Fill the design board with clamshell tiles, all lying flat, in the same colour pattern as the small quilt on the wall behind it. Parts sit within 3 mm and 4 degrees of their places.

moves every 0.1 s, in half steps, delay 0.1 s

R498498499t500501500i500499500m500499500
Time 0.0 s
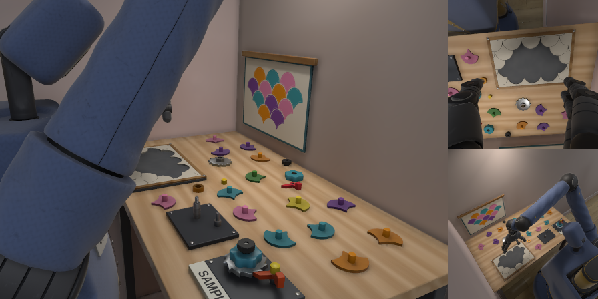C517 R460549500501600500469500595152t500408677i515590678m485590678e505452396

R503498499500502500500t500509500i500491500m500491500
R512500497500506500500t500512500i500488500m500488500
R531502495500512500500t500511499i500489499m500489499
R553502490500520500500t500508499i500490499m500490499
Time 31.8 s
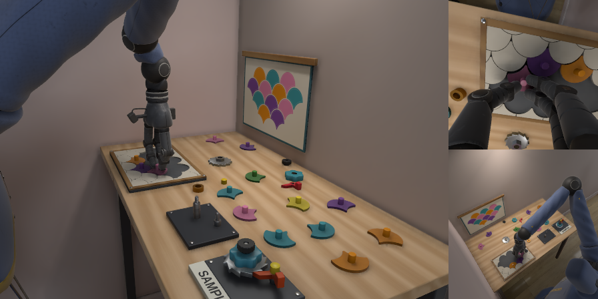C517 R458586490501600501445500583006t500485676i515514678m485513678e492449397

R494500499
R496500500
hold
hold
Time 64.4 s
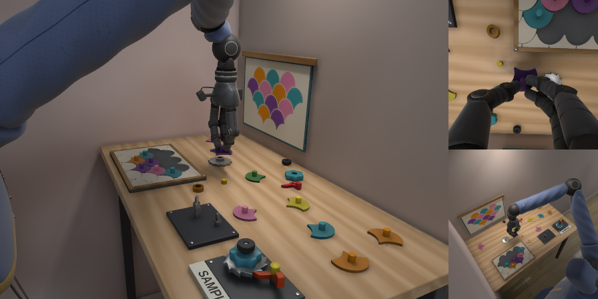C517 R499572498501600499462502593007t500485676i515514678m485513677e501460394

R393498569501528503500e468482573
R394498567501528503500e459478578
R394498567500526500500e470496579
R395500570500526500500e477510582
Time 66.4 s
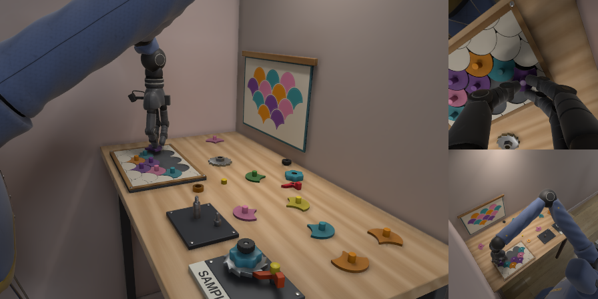C517 R448583532500600499512501599006t500484677i515513678m485513677e488465435

hold
hold
R493500501500506500500
R488504501501510498500
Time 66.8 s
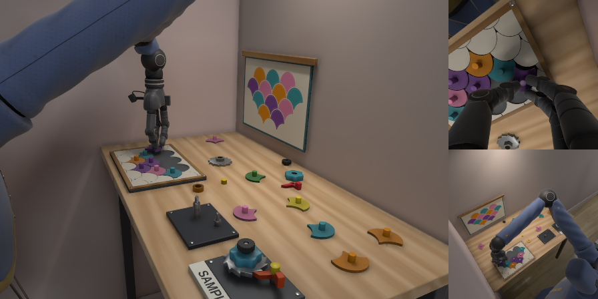C517 R447584532500600499514501599006t500484677i515513678m485513677e489465435

R491508500501508498500
R496508500
R497506501
R497506501
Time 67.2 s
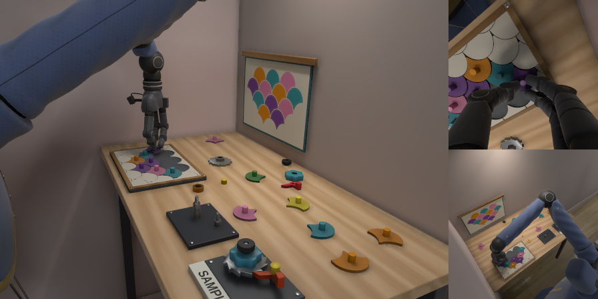C517 R447586532501600500518500598006t500484677i515513678m485513677e489467436

R497506501500498500500
R497506501500496500500
hold
hold
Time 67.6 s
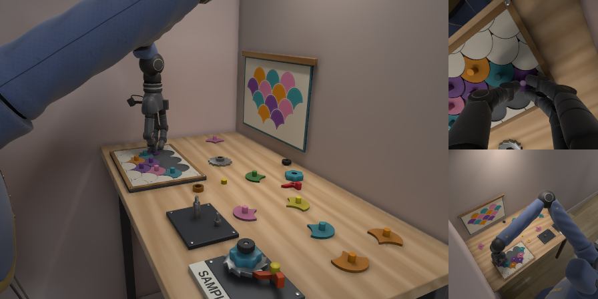C517 R446587532501600500516500599006t500485677i515513678m485513677e489468436

hold
R497498501500496500500t500501499i500498499
R497498501500492500500t500499500i500499500
R497498501500492500500t500498500i500502500m500502500
R498496499t500497500i500503500m500503500
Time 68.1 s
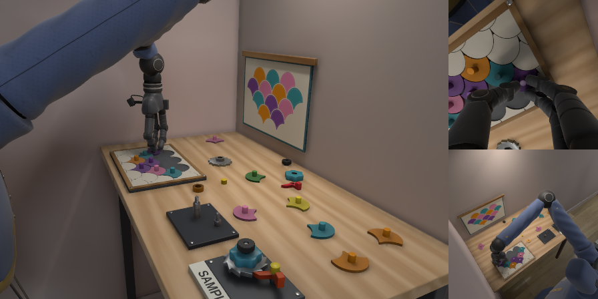C517 R446587532500600500512500599007t500483677i515514678m485513677e489467436

R498490499498502499500t500496500i500504500m500505500
R499480502498506499500t500496500i500505500e492490498
R507466512500494500500m500504501e486478496
R522454524500474500500
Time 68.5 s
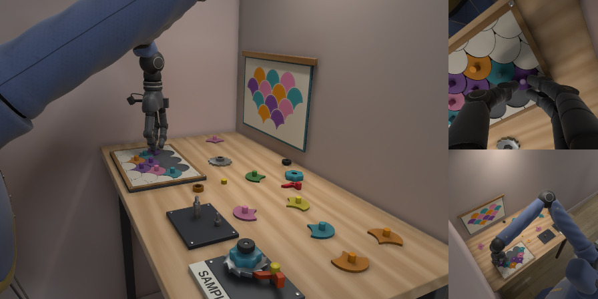C517 R447584532500600499513501599016t500479677i515518678m485517677e487464436

R544458543501454498500m500502501
R561474559502440501500
R569486565502434501500m500501500e466488530
R573492567501432498500m500501500e460488539
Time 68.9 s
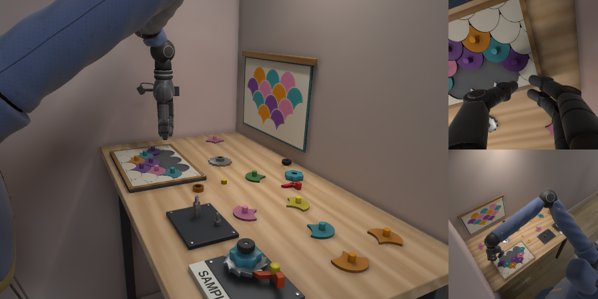C517 R458577542500600499475501597019t500478677i515520678m485519678e481460439

R571496566501432498500e459496545
R571498566503432499500e459500549
R573498567503432499500e458506553
R573500567503434499500e455512558
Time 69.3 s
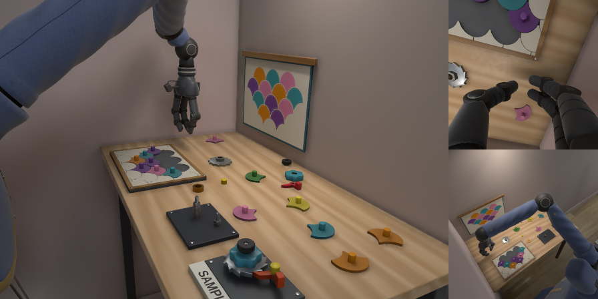C517 R475576557500600499430500571019t500478677i515520678m485520678e471459450

R571504566504434497500
R567506564504436497500
R557512553501448498500e477546558
R541518539502466496500e499556546
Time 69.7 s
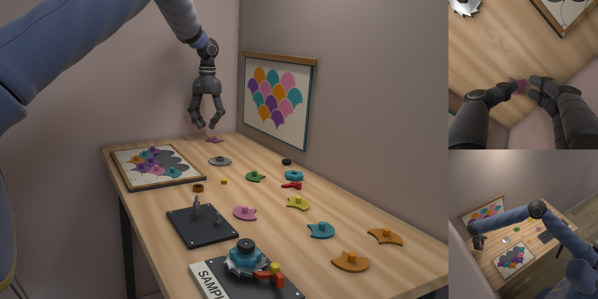C517 R491577572499600499404500530019t500478677i515520678m485520678e462465463

R523518522504482497500e511544527
R506514507e514530513
R498504499501500498500
hold
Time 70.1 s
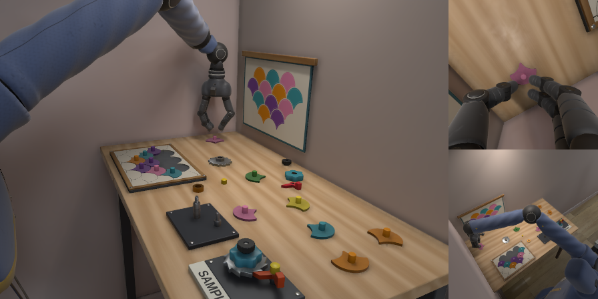C517 R495581576500600500402500518019t500478677i515520678m485520678e464471466

hold
hold
R500508500
R500516500e515526507
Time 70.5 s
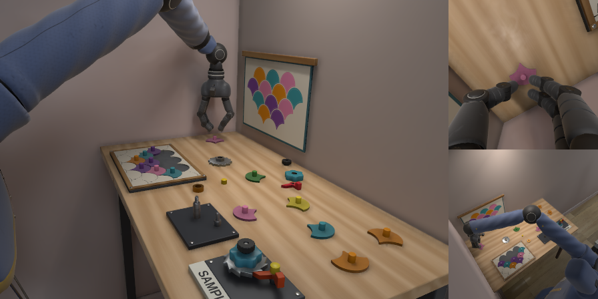C517 R495581576500600500402500518019t500478677i515520678m485520678e464471466

R498520499e519530507
R499522497e517530506
R498522499t500503499i500498499m500498499e516532508
R498518499t500504500i500497500m500497500e513526506
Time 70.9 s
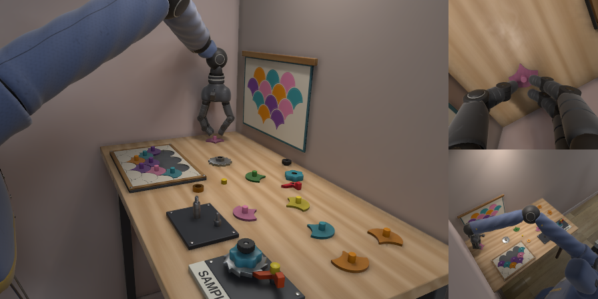C517 R495587576500600500402500518019t500478677i515520678m485520678e469476467

R498510499t500505500i500496500m500495500e508518506
R498504499t500504500
Rt500501500i500500501m500499500
R498500499t500503499i500498499m500499499
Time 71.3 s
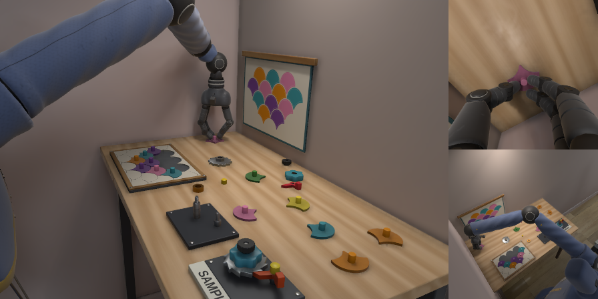C517 R495589576500600500402500518010t500484676i515516678m485515678e470478467

Rt500503499i500497499m500498499
hold
R498496499
R498490499
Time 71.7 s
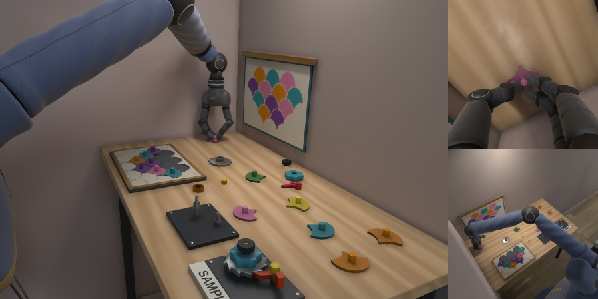C517 R495589576500600500402501518007t500486676i515516678m485514677e470478467

R497478496500502500500
R492458489500512500500
R481442474500524500500
R462444445500538500500
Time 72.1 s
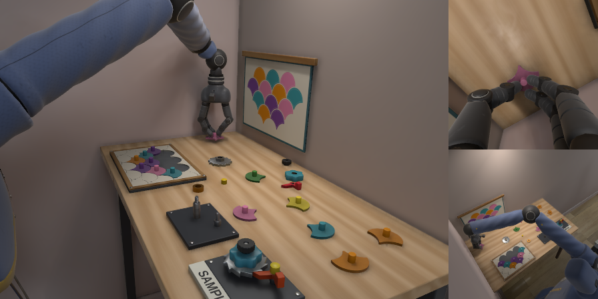C517 R494583574501600500403501525007t500486676i515516678m485514677e470473463

R444452417500550500500e549460419
R434470401499554502500e557470412
R430484395499556502500e562486414
R429494396497556501500e553488419
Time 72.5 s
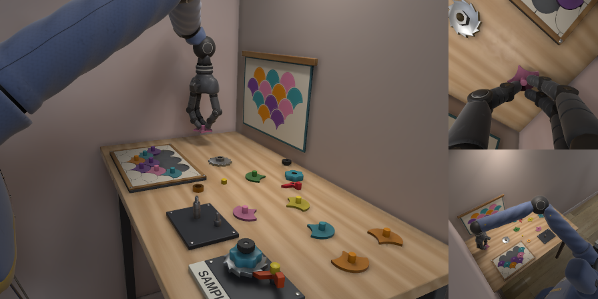C517 R482574556501600501419501559007t500486676i515516678m485514677e483465443

R431500397496554503500e532476427
R427502396496554503500e533484429
R429504396496556503500e539502434
R434512405496556503500e537510444
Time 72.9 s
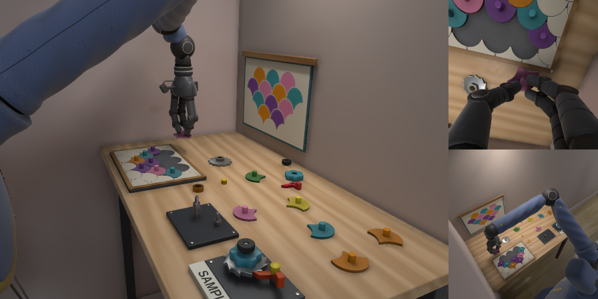C517 R467574533502600501450500587007t500486676i515516678m485514677e491461426

R441522417496552503500e517494455
R458534443496542503500e510496474
R475538468497528501500e516516494
R488534488497514501500e516522503
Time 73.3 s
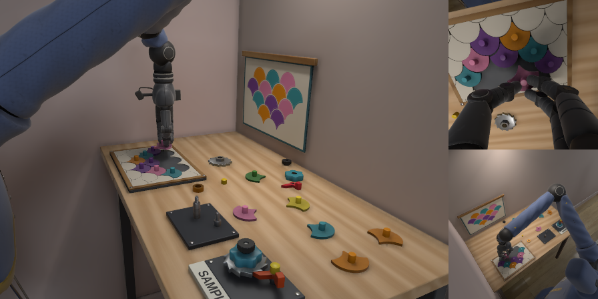C517 R457580517502600500483500599007t500486676i515516678m485514677e494462419

R496518498499504502500
hold
hold
hold
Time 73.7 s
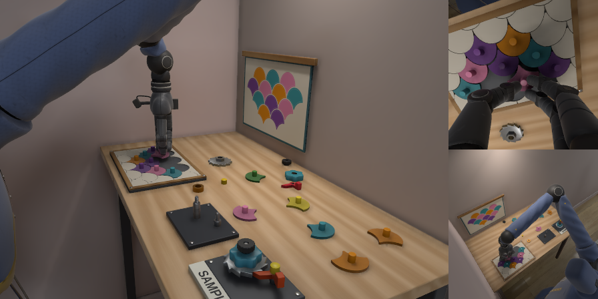C517 R456583516501600500487500599007t500486676i515516678m485514677e495463420

hold
R496504500500506500500
R496508500500510500500
R496510500
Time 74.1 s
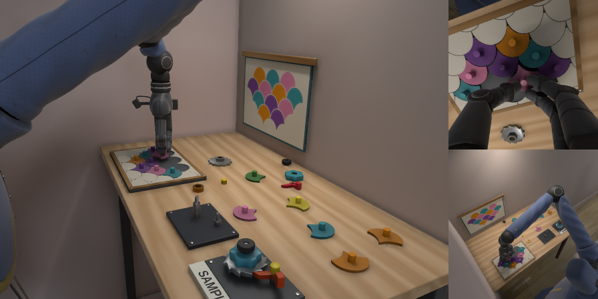C517 R456585516501600500491500600007t500486676i515516678m485514677e496464420

R496510500
R494508499
R494504499
R494502499501498498500
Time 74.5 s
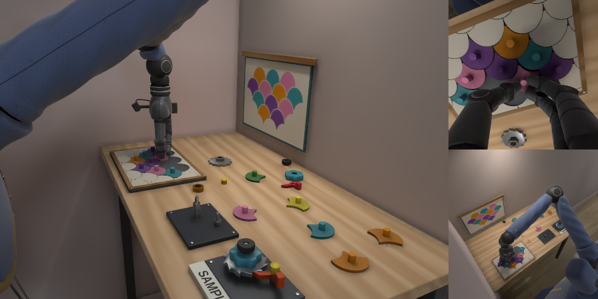C517 R455587516501600500491500600007t500486676i515516678m485514677e497466421

R494500499501496498500
hold
hold
R497500501
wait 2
R497498501498496499500t500501500i500499500
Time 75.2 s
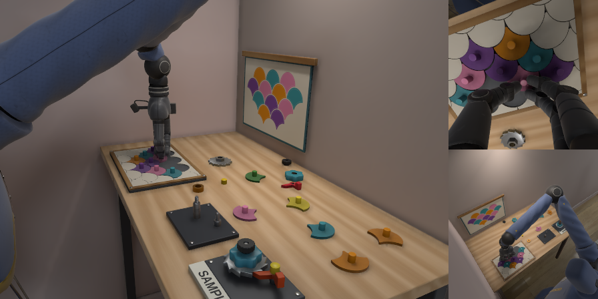C517 R455587516501600500490500599007t500486676i515515678m485514677e496466421

R497498501498492499500t500499500i500501500m500501500
R497498501500492500500t500498500i500502500m500503500
R497496501t500496500i500504500m500504500
R497490501500504500500
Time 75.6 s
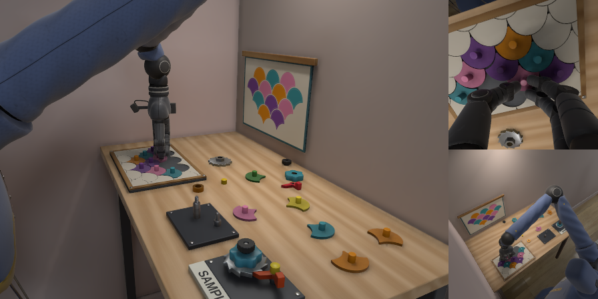C517 R455587516501600500485500599009t500484676i515517678m485515677e496465421

R498480499500510500500t500496500m500503500
R507462490500514500500m500502500e497482479
R518448475500514500500t500498501m500502501
R540452448500518500500
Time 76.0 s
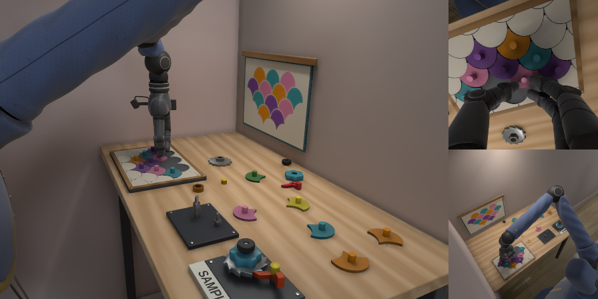C517 R456581515501600500493500600017t500480676i515519678m485518677e496461416

R562466423500524500500e529492405
R575480409500526500500t500499500m500501500e532500394
R576490408498526499500e531510395
R575496409498528499500e511490397
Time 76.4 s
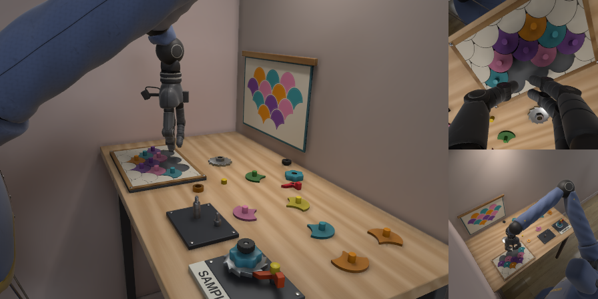C517 R471575497501600501511499599018t500479677i515520678m485520678e503461392

R575498411498528499500e499480398
R574496409498526499500e506496397
R575498409498526499500e514516399
R578498408498526499500e512520399
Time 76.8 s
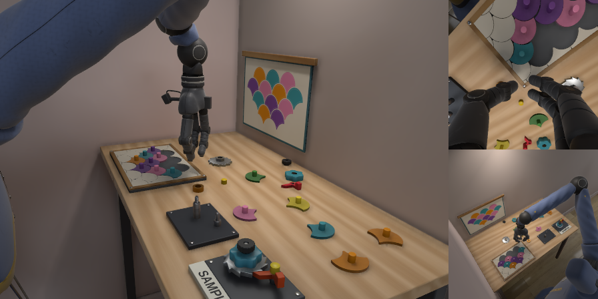C517 R488574476501600500531500595019t500478677i515520678m485520678e504460368

R575498409498526499500e508522402
R575498409498526499500e505524403
R575496409498526499500e502526406
R575496409498526499500e498526411
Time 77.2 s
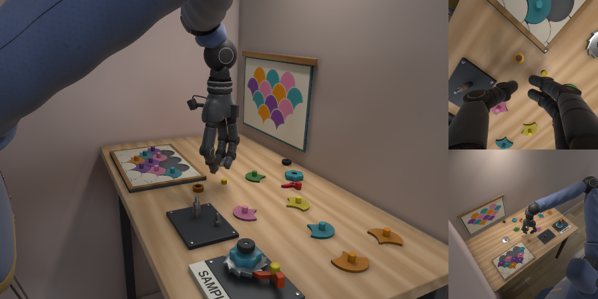C517 R506575456500600500550500587019t500478677i515520678m485520678e505465346

R575498409498528499500e495528416
R575498409499528497500e493530420
R575496409499526497500e492530423
R577496410498526499500e491530430
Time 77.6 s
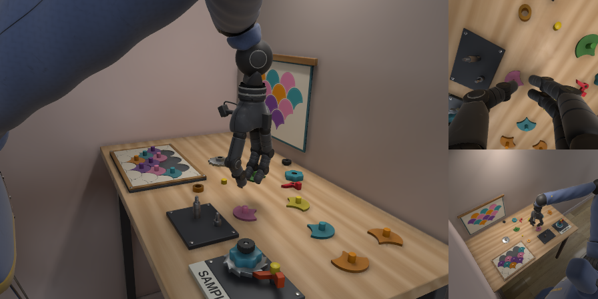C517 R523575435500600500567500574019t500478677i515520678m485520678e503472326

R577496410498526499500e490530436
R575498409497526496500e488526441
R575498409497526496500e478502452
R578496408498526499500e476498458
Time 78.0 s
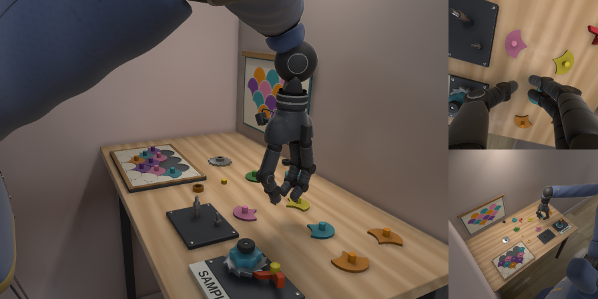C517 R540575414500600500581500559019t500478677i515520678m485520678e499476312

R577496410498526499500e485514460
R574504413499528497500e493526464
R568508421497526496500e496526470
R553514439497520496500e502524481
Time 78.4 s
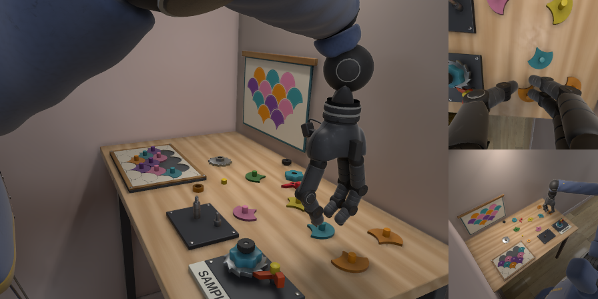C517 R557576394499600501591500541019t500478677i515520678m485520678e496480303

R537518458497514496500
R518516480
R504510495498502499500
hold
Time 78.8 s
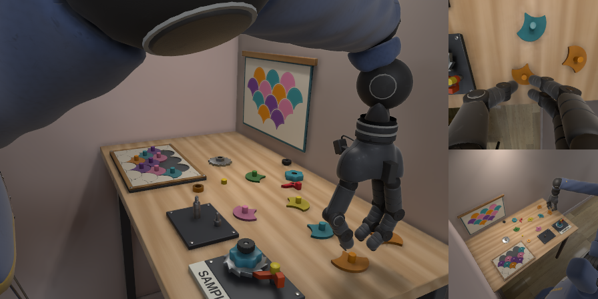C517 R564581386500600500594500533019t500478677i515520678m485520678e497483302

R499498502
hold
hold
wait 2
R496496503
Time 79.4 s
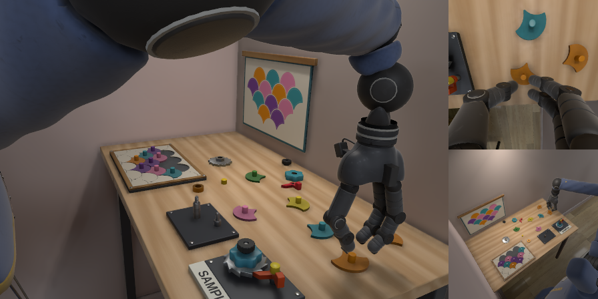C517 R565581386500600499594500533019t500478677i515520678m485520678e497483302

hold
hold
hold
R496504500
R496512500
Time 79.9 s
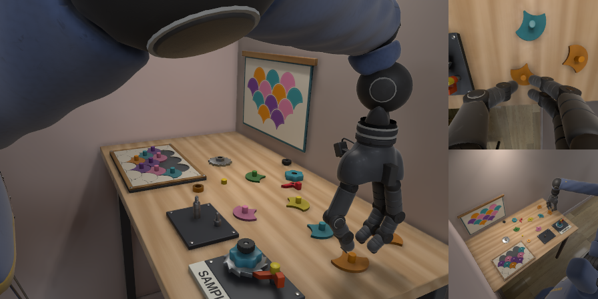C517 R564581386500600499594500533019t500478677i515520678m485520678e497483302

R496520500
R497522501t500502500i500499500m500498500
R497520501t500503499
R497514501t500503500i500498500m500498500
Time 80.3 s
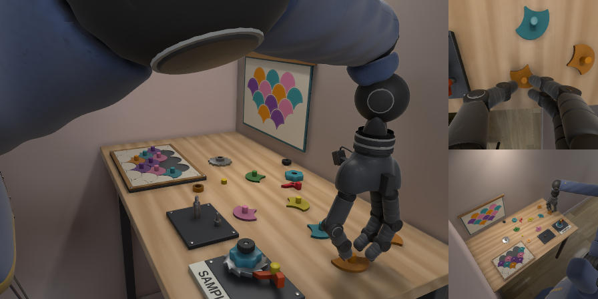C517 R564586386500600499594500533018t500479677i515519678m485520678e498486301

R497508501t500505500i500496500m500496500e501504498
R497504501m500496500
Ri500496500m500496500
Rt500502500i500499500m500499500
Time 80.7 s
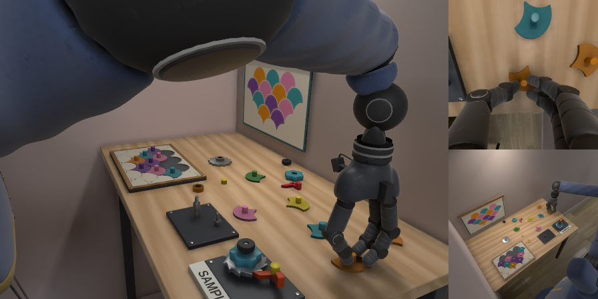C517 R564589386500600499594500533009t500484676i515516678m485516678e498486302

Rt500503498i500498499m500498499
hold
Rt500503499i500497499
R497488501m500499500
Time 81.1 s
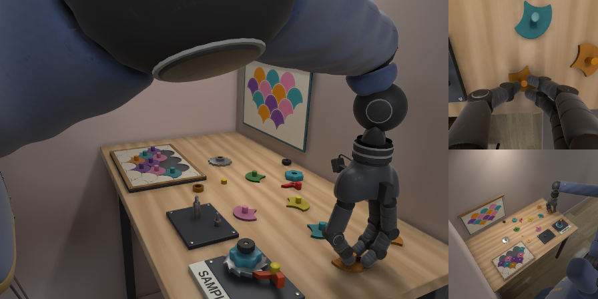C517 R564589386500600499594500533007t500486675i515515678m485514677e498486301

R497476501501498498500
R489456508501490498500
R480440519500482500500
R457436549498472499500e494460526
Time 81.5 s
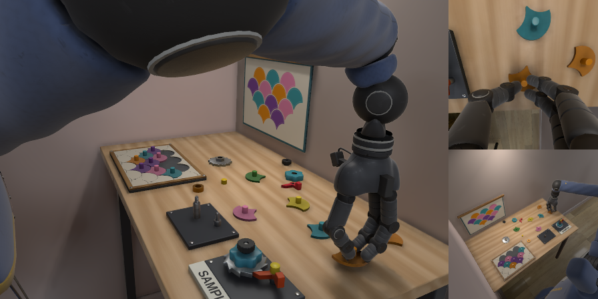C517 R563582387501600500592499538006t500486676i515515678m485513677e497483302

R434446575498464499500e498456537
R422464587500460500500e504464539
R418482592499458502500e508472544
R417492594499458502500e512476550
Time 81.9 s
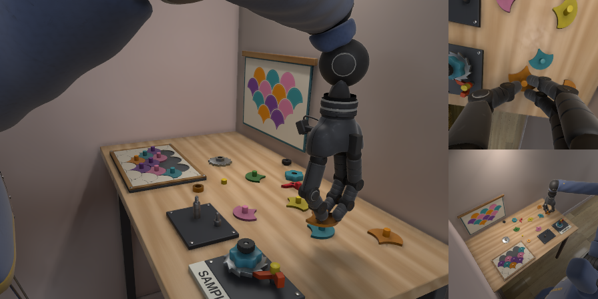C517 R549573404502600499578499562006t500486676i515515678m485513677e497473311

R416498595501460503500e511476552
R414498595502460501500e512476554
R416498595502460501500e512476559
R416498595501460503500e513476568
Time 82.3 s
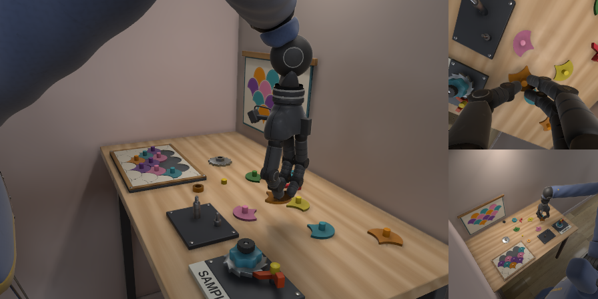C517 R531572425502600499555500583006t500486676i515515678m485513677e499466324

R417498594501460503500e512478569
R413498596502458501500e509478575
R415498597502458501500e509480579
R416498595501460503500e508480583
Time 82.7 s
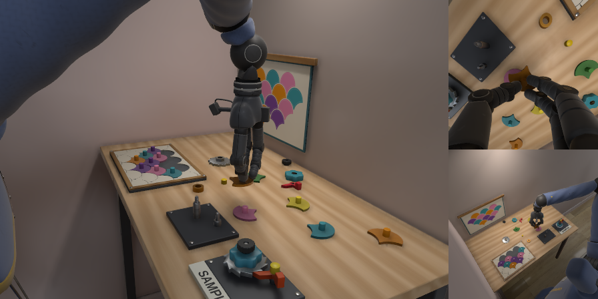C517 R513572446502600499527500596006t500486676i515515678m485513677e500459343

R416498595502460501500e502480585
R416498595502458501500e501482589
R416498595501460503500e497484591
R416498595501460503500e494486594
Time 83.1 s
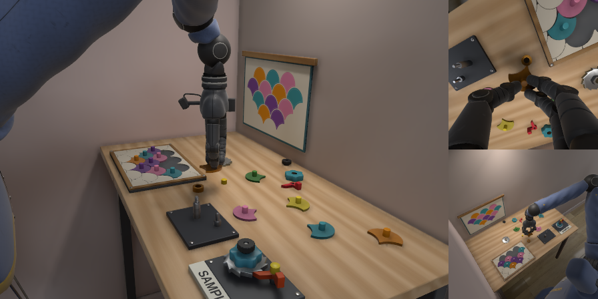C517 R495572467502600499496501600006t500486676i515515678m485513677e499453365

R416500595502460501500e490488597
R415502597502460501500e489490599
R416506595502460501500e487494600
R422514587502458501500e485500594
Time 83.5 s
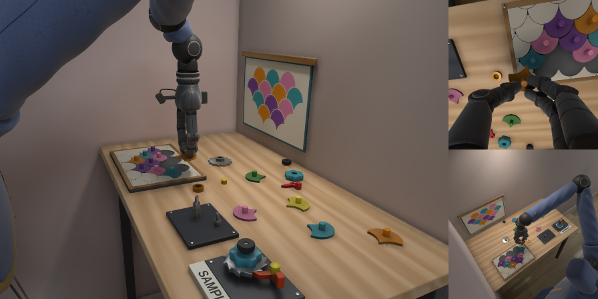C517 R476573488502600500466501594006t500486676i515515678m485513677e494450388

R434524575502460501500e487506584
R457536550504470502500e498516561
R477542527504480502500
R491532509502490501500
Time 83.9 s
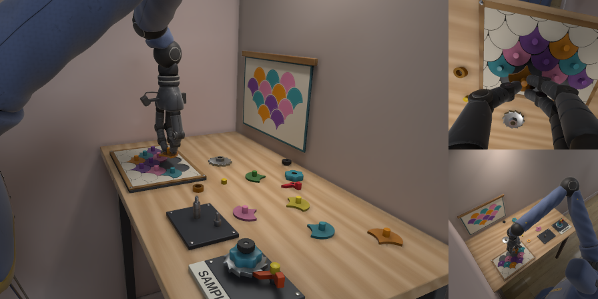C517 R464580501502600500443501582006t500486676i515515678m485513677e492451403

R496516503
hold
R497500501
R497498501
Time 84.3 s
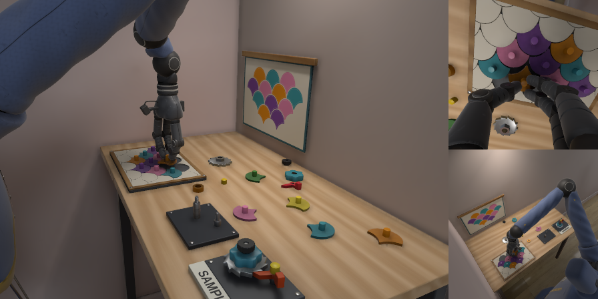C517 R464583502501600501440500580006t500486676i515515678m485513677e493453404

R497498501
R497498501
R497504501500506500500
R498508499500512500500
R498510499
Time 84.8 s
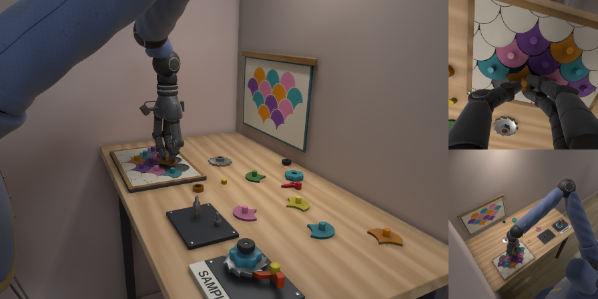C517 R464584502501600501443500582006t500486676i515515678m485513677e494454404

R497510501
R492508498
R489504495
R489502495501498498500
